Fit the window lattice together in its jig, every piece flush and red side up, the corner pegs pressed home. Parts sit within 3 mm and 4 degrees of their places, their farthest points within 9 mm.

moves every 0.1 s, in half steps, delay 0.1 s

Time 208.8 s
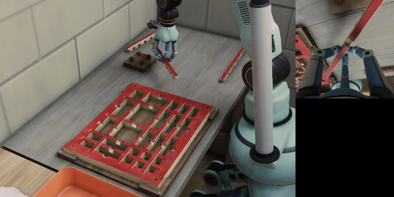C535 R519701603498600499596503529015t500481647i511508645m488508646e566585552

R479500394497472501500
R479500394497470501500
R479500394497470501500
R480500393497470501500
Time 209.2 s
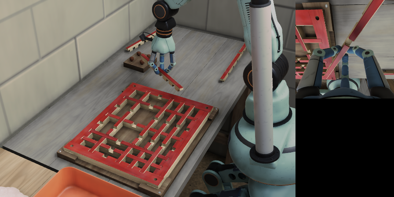C535 R514701577497600499585503552015t500481647i511508645m488508646e570581543

R479500394497470501500
R479500394496472503500
R479500394496472503500
R478500392497470501500
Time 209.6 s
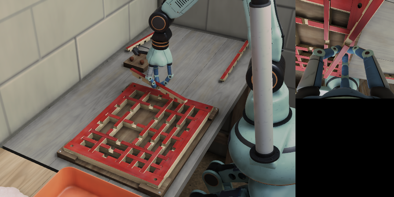C535 R509701554497600497572504570015t500481647i511508645m488508646e573580538

R478500392497470501500
R479502399496474500500
R481506411496476500500
R487516438497482501500
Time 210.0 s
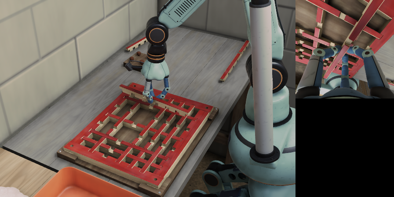C535 R505701532498600496555505583015t500481647i511508645m488508646e572580536

R492526461497490501500
R495522484
R497514496
R499508502
